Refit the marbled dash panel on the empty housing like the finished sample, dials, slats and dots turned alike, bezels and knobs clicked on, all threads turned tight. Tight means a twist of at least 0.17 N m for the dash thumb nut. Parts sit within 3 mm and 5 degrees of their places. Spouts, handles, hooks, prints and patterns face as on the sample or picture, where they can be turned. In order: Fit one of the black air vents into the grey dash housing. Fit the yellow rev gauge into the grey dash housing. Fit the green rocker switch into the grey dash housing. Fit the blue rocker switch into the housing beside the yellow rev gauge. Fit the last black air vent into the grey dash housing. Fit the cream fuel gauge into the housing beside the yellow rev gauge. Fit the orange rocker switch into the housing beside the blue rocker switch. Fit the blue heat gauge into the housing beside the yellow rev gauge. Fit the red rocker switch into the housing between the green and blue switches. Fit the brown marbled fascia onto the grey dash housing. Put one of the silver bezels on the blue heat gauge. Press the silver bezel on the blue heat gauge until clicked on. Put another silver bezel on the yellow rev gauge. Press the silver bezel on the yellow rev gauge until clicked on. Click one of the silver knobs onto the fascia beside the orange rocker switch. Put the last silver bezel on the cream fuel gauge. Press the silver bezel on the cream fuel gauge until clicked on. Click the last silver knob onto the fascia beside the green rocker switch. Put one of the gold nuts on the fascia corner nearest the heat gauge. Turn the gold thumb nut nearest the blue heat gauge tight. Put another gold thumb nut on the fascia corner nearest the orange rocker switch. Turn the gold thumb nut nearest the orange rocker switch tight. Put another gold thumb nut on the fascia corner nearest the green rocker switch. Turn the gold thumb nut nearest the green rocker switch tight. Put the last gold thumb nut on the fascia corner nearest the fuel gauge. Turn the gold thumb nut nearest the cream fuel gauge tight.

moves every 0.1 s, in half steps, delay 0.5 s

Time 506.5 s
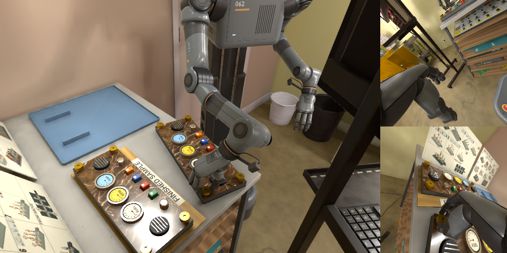C536 R516650374501600499400501497018t516530623i525565624m506563623r486543556e510605463 L632672494499600500527500596079t517502623i528406624m506405625r483404621e613594595

R503502507502522498500t505528489i499483495m500490496e520444476
hold
hold
hold
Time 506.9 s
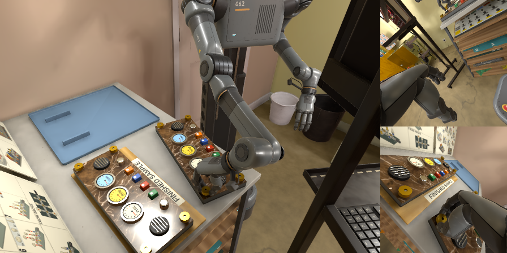C536 R516650374500600499420500560017t517531623i525566624m506563623r486543556e523586447 L632672494499600500527500596079t517502623i528406624m506405625r483404621e613594595

R500498500500500498500t502522492i499486496m500493497
R500496498t501509498i500495499m500497499
R498492498t501500500i500501500m500501500
R504490499502496500500t500499500i500501500m500501500
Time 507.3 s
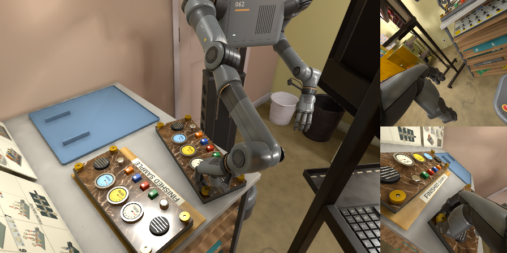C536 R516650374500600500429500570017t518531623i525566625m506563623r486543556e527574441 L632672494499600500527500596079t517502623i528406624m506405625r483404621e613594595

R508486500502488500500t500499500i500502500m500502500e492526510
R500482500500484500500t500498500i500502500e478556524
R494486501498464500500t500494500i500503500m500504500r500500501e475584539
R494496501500432500500t500494500i500503499m500505500r500499505e470602561
